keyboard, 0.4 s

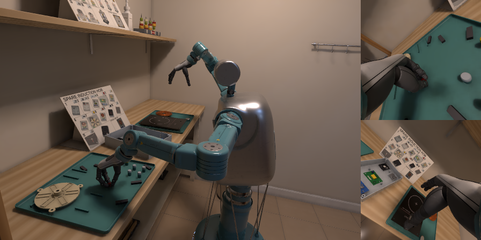R 7 200 1270, 0 100 0, -96 0 27, 96, tips 15 -12 123, 21 106 124, 4 106 125. L -241 509 702, 0 100 0, 100 0 -1, 2, tips 16 -38 124, 24 -53 125, 6 -56 125. Base. Camera 529, 2 32 95, 100 -6 0

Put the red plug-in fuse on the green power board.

L> d10 r46 w42 e3 x2
